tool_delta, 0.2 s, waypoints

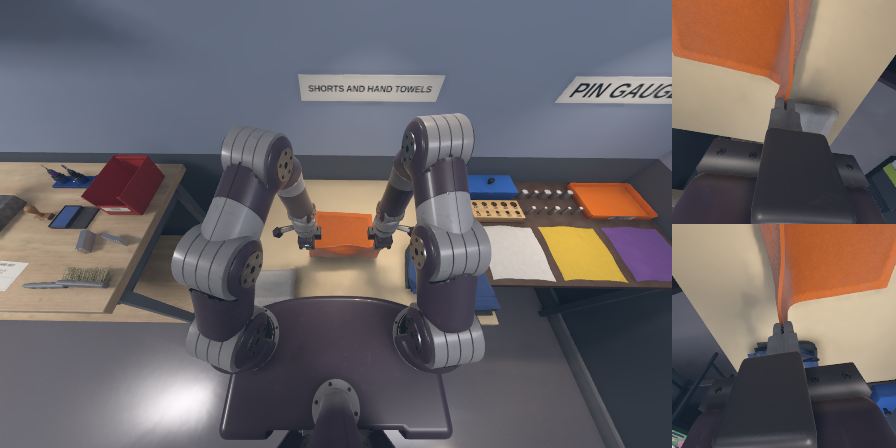R 150 726 360, 0 100 1, -1 -1 100, 3. L -93 726 361, 0 100 2, 1 2 -100, 2. Base. Head 0 58. Camera 1686, 0 85 53, 100 0 0

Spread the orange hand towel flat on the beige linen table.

R501477521501500500498 L500524521499500500501 B500500500
